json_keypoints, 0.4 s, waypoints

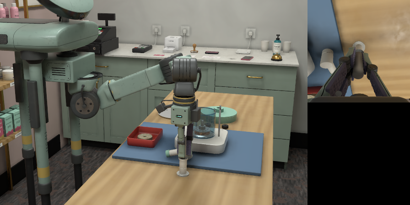R 661 -271 79, 1 1 -100, -12 -99 -1, 13. Base. Camera 879 -1408 564, -25 93 -28, 96 26 0
{"arm": {"points": [660.1, -272.3, 199.2, 662.9, -254.6, 79.3, 658.8, -287.8, 79.0]}, "base": [0.0, 0.0, 0.000]}

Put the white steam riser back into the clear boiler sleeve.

{"arm": {"points": [667.0, -195.6, 323.1, 669.4, -181.2, 203.2, 666.1, -207.8, 203.0]}}
